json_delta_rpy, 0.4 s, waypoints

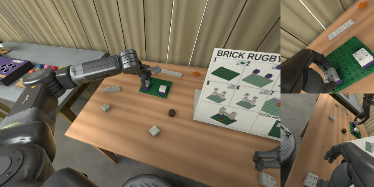R 349 -246 75, 0 1 -100, 10 99 1, 49, tips 15 15 124, 24 79 125, 6 79 125, -10 40 66, -21 39 59. L 551 256 55, 0 0 -100, -100 -8 0, 27, tips 15 -25 124, 24 -68 126, 6 -67 125, -10 -43 56, -22 -42 51. Base. Camera 146 39 502, 55 35 -76, 46 -88 -8

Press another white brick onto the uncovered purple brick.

{"right": {"position": {"x": -6.7, "y": -26.1, "z": -12.0}, "rotation": {"roll": -0.4, "pitch": -0.1, "yaw": 5.8}, "thumb": {"thumb_x": 0.1, "thumb_y": -0.2, "thumb_z": 0.0}, "index": {"index_x": 0.0, "index_y": -0.3, "index_z": 0.0}, "middle": {"middle_x": 0.0, "middle_y": 0.1, "middle_z": 0.0}, "ring": {"ring_x": -0.1, "ring_y": 0.3, "ring_z": 0.0}, "little": {"little_x": 0.0, "little_y": -0.1, "little_z": -0.2}}, "left": {"position": {"x": 0.6, "y": 0.0, "z": 0.5}, "rotation": {"roll": -0.1, "pitch": 0.2, "yaw": 0.5}, "grip": 0.11, "thumb": {"thumb_x": 0.5, "thumb_y": -12.9, "thumb_z": -3.1}, "index": {"index_x": -0.7, "index_y": 4.4, "index_z": -1.0}, "middle": {"middle_x": -0.4, "middle_y": 8.1, "middle_z": -3.1}, "ring": {"ring_x": -0.4, "ring_y": 0.7, "ring_z": 0.8}, "little": {"little_x": 0.4, "little_y": 0.0, "little_z": -0.1}}, "base": {"forward": 0.0, "left": -0.3, "turn_left": 0.0}}
